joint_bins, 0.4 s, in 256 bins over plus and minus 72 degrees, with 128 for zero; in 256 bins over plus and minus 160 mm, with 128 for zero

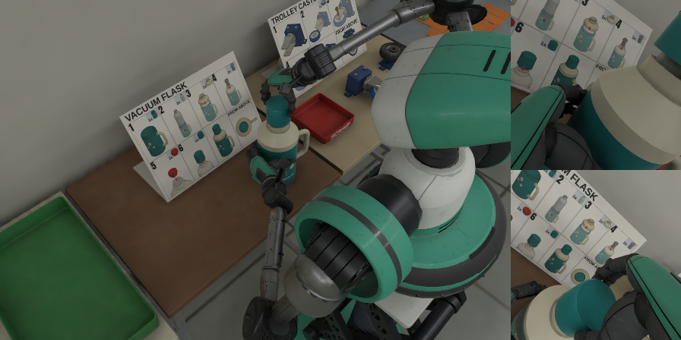R joints 121 44 -119 122 -115 63 -98, 461 -95 293, 1 -1 -100, 100 6 0, 61, tips 16 9 124, 23 86 125, 6 85 125, -10 43 56, -22 42 51. L joints 12 24 -51 102 -26 -23 128, 454 -75 120, 28 -89 -36, -95 -30 -1, 96, tips 15 12 123, 21 -110 121, 4 -109 124, -12 -106 122, -28 -104 103. Torso joints 355. Base. Camera -136 557 1130, 45 -42 -78, -70 -72 -2

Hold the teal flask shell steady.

127 128 127 128 126 127 129 123 128 128 128 128 128 128 128 128 128 128 128 128 128 128 128 128 128 128 128 128 128 128 245 128 128 128 128 128 128 128 128 128 128 128 128 128 128 128 128 128 128 128
